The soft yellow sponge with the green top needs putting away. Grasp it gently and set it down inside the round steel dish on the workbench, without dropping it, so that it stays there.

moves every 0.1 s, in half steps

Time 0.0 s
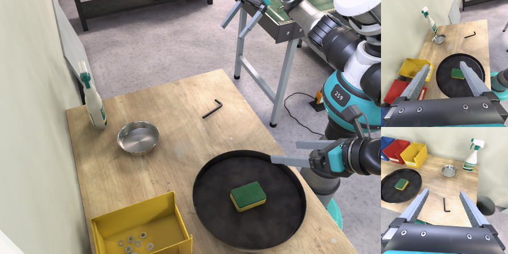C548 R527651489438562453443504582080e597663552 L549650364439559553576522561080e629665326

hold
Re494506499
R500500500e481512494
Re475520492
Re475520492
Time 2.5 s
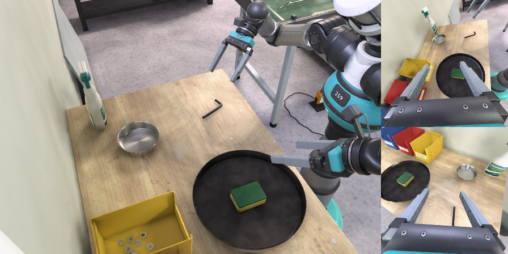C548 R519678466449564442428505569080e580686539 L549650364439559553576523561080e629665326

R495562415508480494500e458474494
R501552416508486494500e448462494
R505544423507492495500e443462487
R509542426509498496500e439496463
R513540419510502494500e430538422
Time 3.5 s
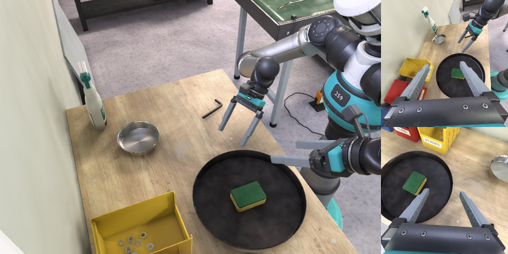C548 R526703418455579458434503575080e549692502 L549650364439559553576523561080e629665326

R541526411510532492500e457476367
R546524414510534492500e467466367
R554526416510532492500e481460368
R557526421508528492500e493458379
R555526429506522493500e501456400
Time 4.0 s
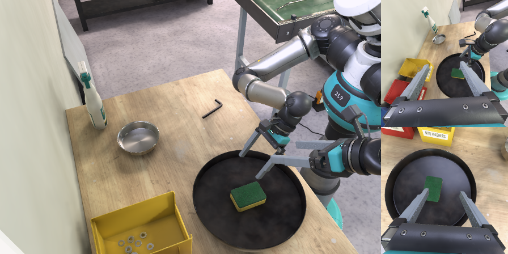C548 R538710395452585478459500591080e541683467 L549650364439559553576523561080e629665326

R551526440503514495500e506460421
R541522454501506496500e507468444
R530516470e506480466
R513508487e501488486
Re501498496
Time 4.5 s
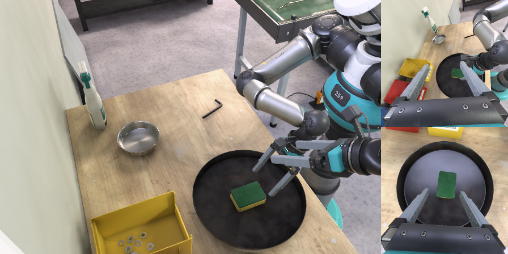C548 R546714385452586481463500593080e542676453 L549650364439559553576523561080e630664326

hold
hold
R492514500500502500500e495494505
R484530498e490486510
R476546497e487480511
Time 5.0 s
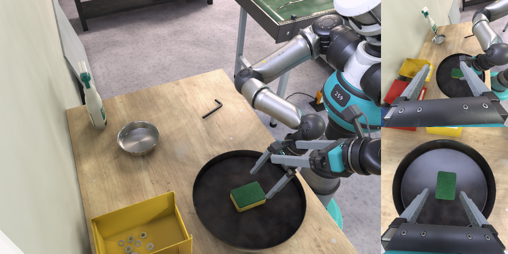C548 R544718385452586481464500593080e541675454 L549650364439559553576522561080e629665326

R472554496500502498500e487478511
R473554494e492486508
R476546490e497496503
R481534492
R487524495
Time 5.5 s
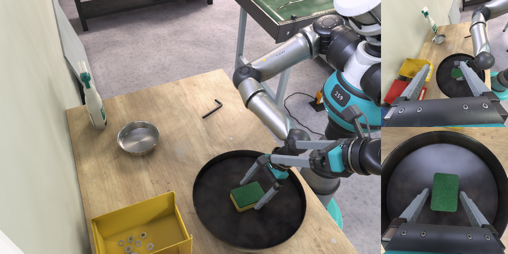C548 R537730384453586482465500594080e540672455 L549650364439559553576523561080e629665326

R493512496
hold
hold
R502500500500500500477
hold
hold
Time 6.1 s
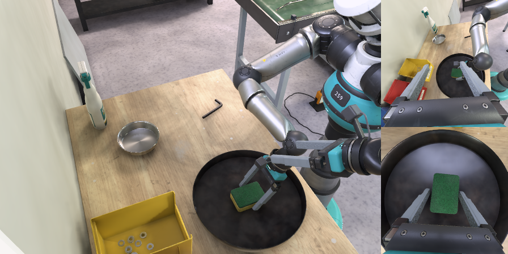C548 R537732384453586482464500593071e540673455 L549650364439559553576522561080e629665326

hold
hold
hold
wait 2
R500480500
R498458502
